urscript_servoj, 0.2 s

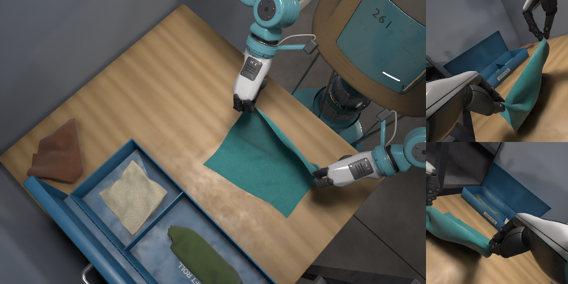R joints 59 53 -74 139 29 -79 78, 392 -137 1019, 5 15 -99, 99 14 7, 0, tips 14 40 125, 21 50 125, 5 47 125. L joints 57 50 -89 134 6 -61 84, 387 82 967, 16 -26 -95, -92 30 -24, 0, tips 13 -39 125, 20 -50 125, 4 -49 126. Torso joints 389. Base. Camera 682 18 1773, -22 -20 -96, -69 72 1
servoj([1.0317, 0.9293, -1.2917, 2.4324, 0.5139, -1.3755, 1.3595]) # right
rq_move(255) # right
set_thumb([0.014, 0.040, 0.125]) # right
set_index([0.021, 0.050, 0.125]) # right
set_middle([0.005, 0.047, 0.125]) # right
servoj([0.9879, 0.8686, -1.5590, 2.3339, 0.0973, -1.0636, 1.4620]) # left
rq_move(255) # left
set_thumb([0.013, -0.039, 0.125]) # left
set_index([0.020, -0.050, 0.125]) # left
set_middle([0.004, -0.049, 0.126]) # left
set_torso([0.389])
set_base([0.000, 0.000, 0.0000])

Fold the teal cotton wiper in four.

servoj([1.0273, 0.9312, -1.2932, 2.4275, 0.5096, -1.3683, 1.3569]) # right
set_thumb([0.016, 0.056, 0.119]) # right
set_index([0.020, 0.039, 0.121]) # right
set_middle([0.005, 0.043, 0.123]) # right
servoj([0.9882, 0.8694, -1.5592, 2.3339, 0.0980, -1.0640, 1.4611]) # left
set_thumb([0.017, -0.060, 0.118]) # left
set_index([0.019, -0.038, 0.121]) # left
set_middle([0.005, -0.042, 0.122]) # left
set_base([0.000, 0.000, 0.0002])
